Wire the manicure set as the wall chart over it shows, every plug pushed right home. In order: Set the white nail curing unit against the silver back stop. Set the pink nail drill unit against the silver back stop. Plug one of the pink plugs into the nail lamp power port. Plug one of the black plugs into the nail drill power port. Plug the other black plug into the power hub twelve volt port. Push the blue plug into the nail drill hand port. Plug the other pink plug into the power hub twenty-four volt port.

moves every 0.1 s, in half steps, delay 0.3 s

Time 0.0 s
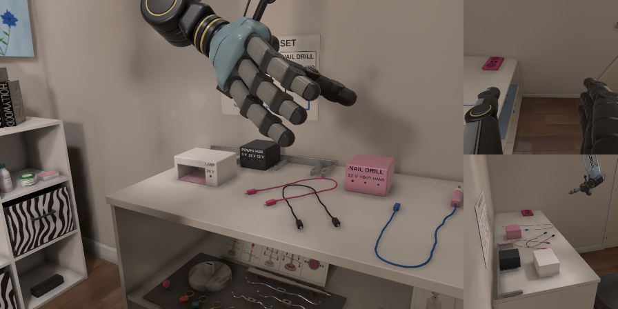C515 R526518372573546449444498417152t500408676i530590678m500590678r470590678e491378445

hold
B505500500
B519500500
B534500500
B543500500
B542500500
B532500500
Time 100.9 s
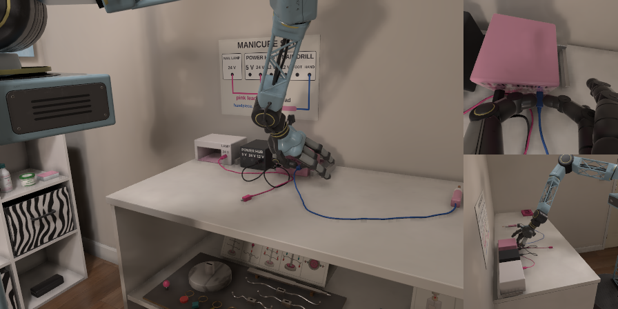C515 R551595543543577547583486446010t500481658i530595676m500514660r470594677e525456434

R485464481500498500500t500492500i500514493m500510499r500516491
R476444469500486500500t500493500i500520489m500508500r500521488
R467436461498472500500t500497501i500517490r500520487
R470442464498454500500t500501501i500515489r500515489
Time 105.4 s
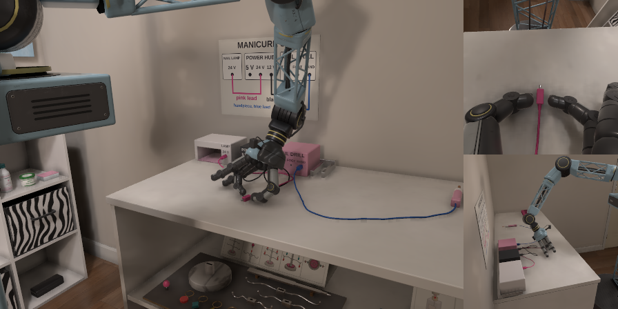C515 R505603500452581466431489571024t500476658i530623659m500523659r470624657e521461448

hold
Rt500503500i500502498m500497500
Rt500504501m500496501
Rm500496501
Rt500504500m500495500
Rt500503500m500495500
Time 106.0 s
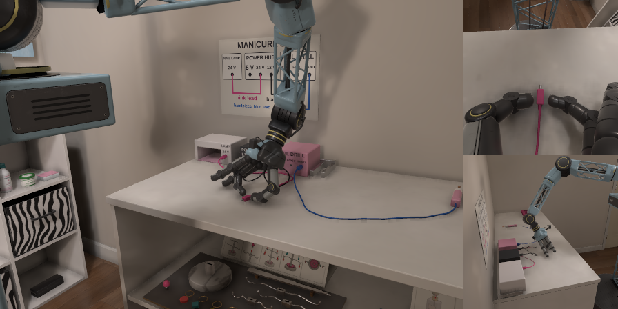C515 R505603500453581466431489571020t500477658i530622660m500521660r470624657e521461448

Rt500503500m500495500
Rt500503500m500495500
Rt500504500m500499500
Rt500504497i500501499m500491495r500499501
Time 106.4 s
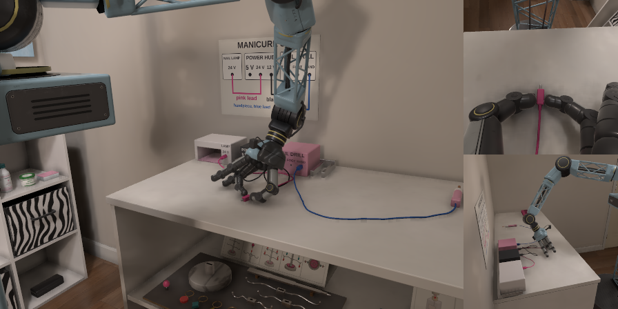C515 R505603500453581466431489571011t500481658i530622660m500515660r470624657e521461448

Rt500510493i500498501m500482488r500495504
Rt500512492i500494505m500477485r500492507
Rt500509495i500492506m500484491r500492506
R500490500t500510495i500493505m500483491r500492506
R500472500t500511494m500481490r500492506
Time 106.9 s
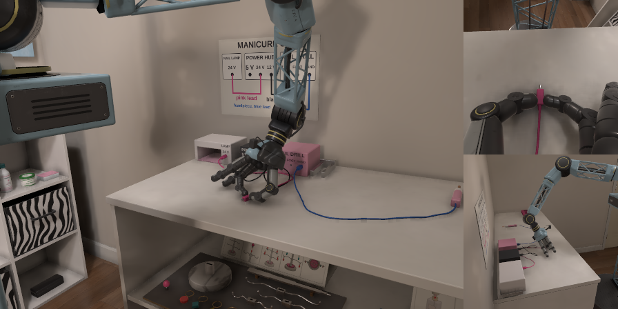C515 R505603500452581466431489571007t500483657i530618663m500513659r470622659e521461448

R500454508500508498500t500513492i500498501m500479487r500492506
R499442524504524499500t500510494m500483490r500492505
R500448533508542502500t500507496i500501499m500489494r500492505
R501468535510556502500m500487494r500492505e521478433
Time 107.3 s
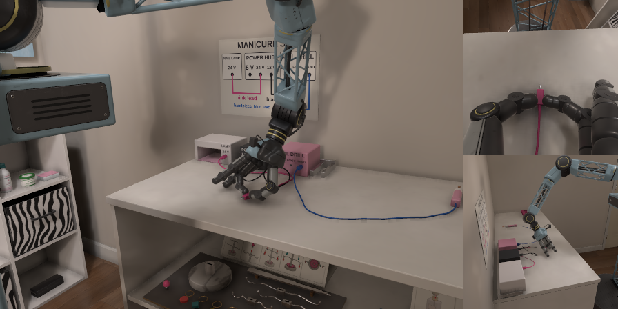C515 R505598500452581467432489572006t500483657i530606672m500512659r470613666e521457446

R500486533512564502500t500509495i500504497m500485492r500492505
R500492533514566503500t500511494i500506496m500482490r500492504
R500494531514566501500t500513492m500480487r500495502
R500494533516568501500t500514492m500478486r500497501
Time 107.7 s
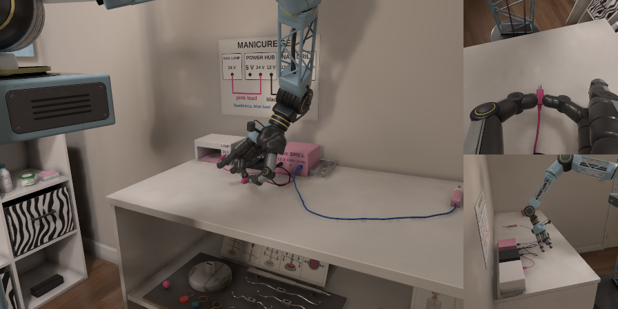C515 R505591507445583487456485589007t500483657i530602674m500513660r470605672e524451435

R498494532516568501500t500516490m500476483r500496501
R496496530516566501500m500476484
R496498532514566501500t500517490m500474483r500497501
R495498534514568501500
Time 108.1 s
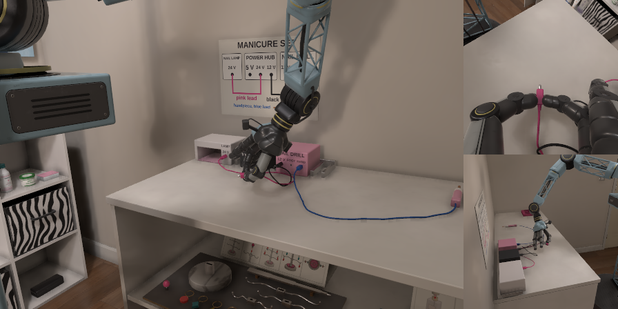C515 R505590516448582525506475597006t500483657i530603673m500512659r470597675e527448421

R495498536515568499500
R493500533513566496500
R493502533511564494500
R491502535508562491500
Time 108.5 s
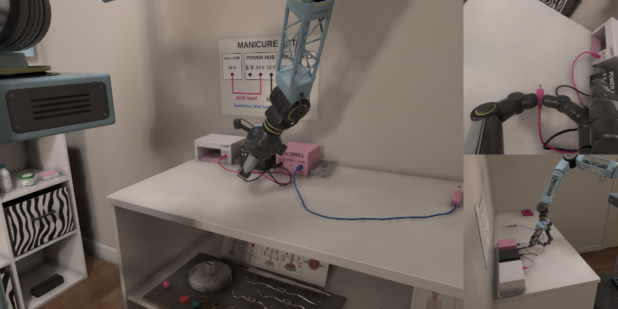C515 R504589523466578553549467581006t500483658i530603673m500513660r470594676e528447412

R492502533504562489500
R492502533503560486500
R493504533501558486500e479498596
R493506537501560486500e471504619
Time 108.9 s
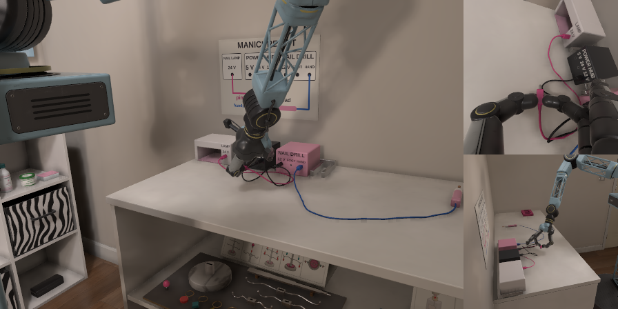C515 R504589530492576565574461555006t500483658i530603673m500513660r470594676e528449414

R492506541503564484500e467520626
R490508541501566484500e465540626
R492506541501568484500
R492508543501568484500
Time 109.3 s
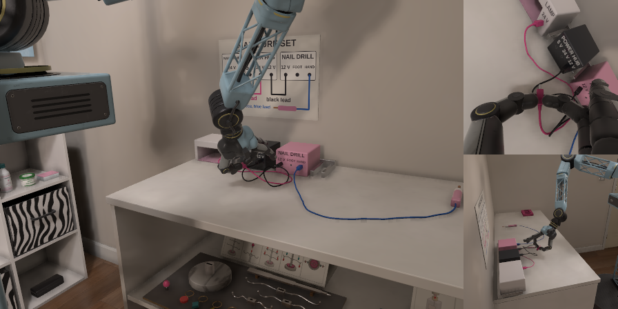C515 R504590538530574560587453514006t500483658i530603673m500513660r470594676e524450434

R493508546501566484500
R498510553501560486500
R503512560500552488500e444570599
R511516557500534492500
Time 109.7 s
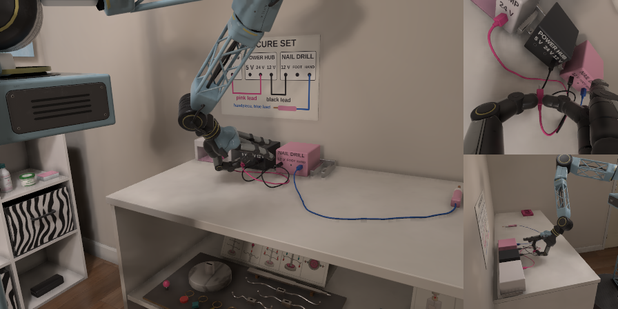C515 R503591546561569540579445474006t500483658i530603673m500513660r470594676e515461458

R517516550
R519510538
R513508527500500498500
R508504514t500515491m500475484
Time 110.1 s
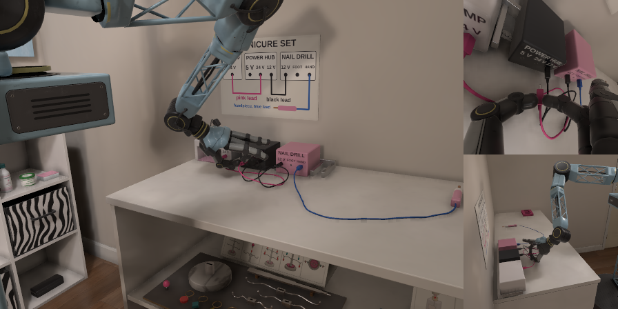C515 R506594557572565523567442455006t500483658i530603673m500513660r470594676e507471472

Rt500512493i500503498m500480488r500497501
Rt500509495i500502499m500485492r500495502
R500500500t500508496i500503498m500487493r500498501
Ri500504497r500501500
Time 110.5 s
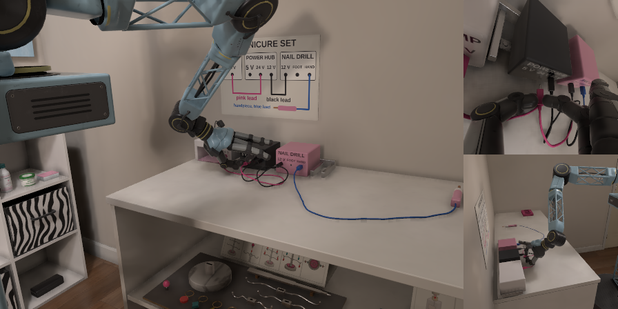C515 R508595561573565523567441455006t500483658i530603673m500513660r470594676e506473474

Ri500504497
hold
hold
R500500500505496497500
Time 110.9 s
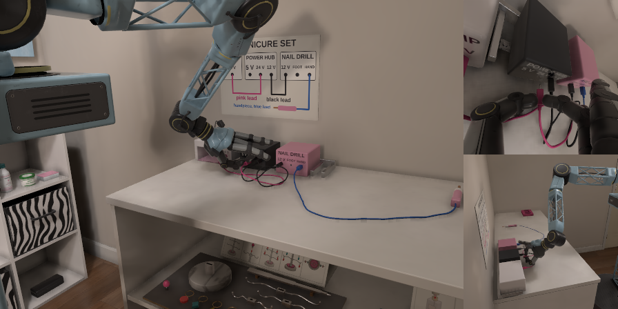C515 R508595561573565523567441455006t500483658i530602674m500513660r470593677e506473474

R502500500509490496500
R502502500514486492500i500506496r500501500
R502502500518482489500t500509495m500485492
R498504500519480487500
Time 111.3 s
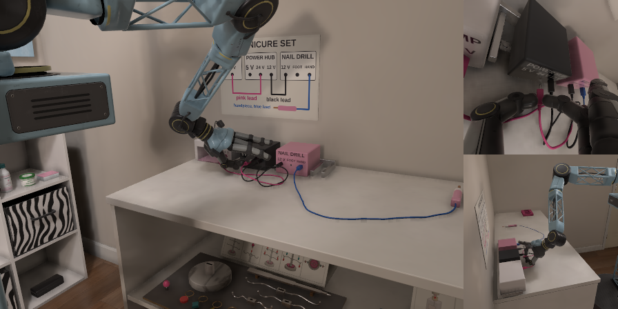C515 R508595561573562529568441455006t500483658i530602674m500513660r470593677e506473474

R498502502516482489500t500511494m500483490
R499502504512488492500t500512493m500480488
R501502506507492495500m500481489
Rt500510495i500505497m500483491r500499500
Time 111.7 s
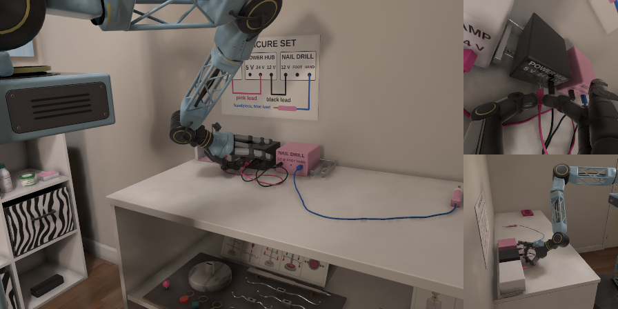C515 R508595562573553543568441457006t500483658i530602674m500513660r470594677e508474472

Rt500508496m500487493
hold
Ri500503498r500501500
hold
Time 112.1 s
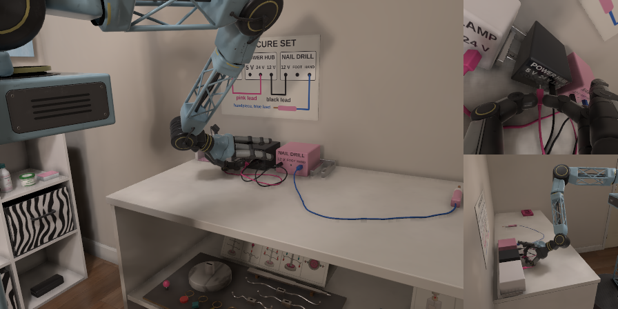C515 R508595563572550547569441457006t500483658i530605672m500513660r470593677e508475471

R503498505e503506496
R504498509502502500500
R505500507
R503500505
R503500505
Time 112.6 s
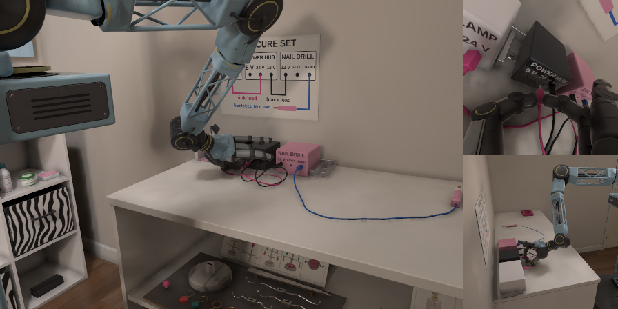C515 R508595563573550547569441457006t500483658i530605672m500513660r470594677e509475471

R503500505
R503500505
R503500505
R503500505
